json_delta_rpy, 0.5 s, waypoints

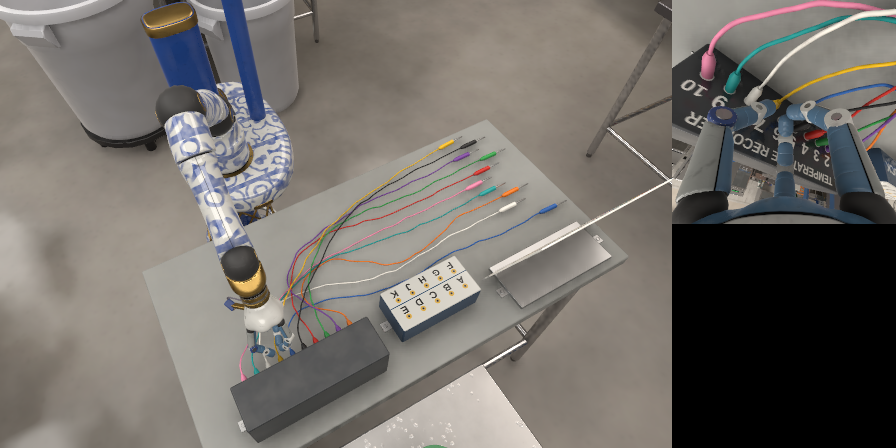R 669 -101 955, 42 1 -91, -15 99 -5, 10, tips 0 -19 146, 10 7 143, -5 6 143. Base. Camera 1084 -131 2007, -51 24 -83, 47 88 -4

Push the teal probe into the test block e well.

{"arm": {"position": {"x": -85.9, "y": 81.2, "z": 36.8}, "rotation": {"roll": -6.2, "pitch": 6.6, "yaw": 27.4}, "grip": 0.19, "thumb": {"thumb_x": 0.0, "thumb_y": -3.0, "thumb_z": 1.0}, "index": {"index_x": 9.2, "index_y": 4.4, "index_z": 3.8}, "middle": {"middle_x": -13.3, "middle_y": 5.0, "middle_z": 3.1}}, "base": {"forward": -0.1, "left": 0.0, "turn_left": 0.0}}
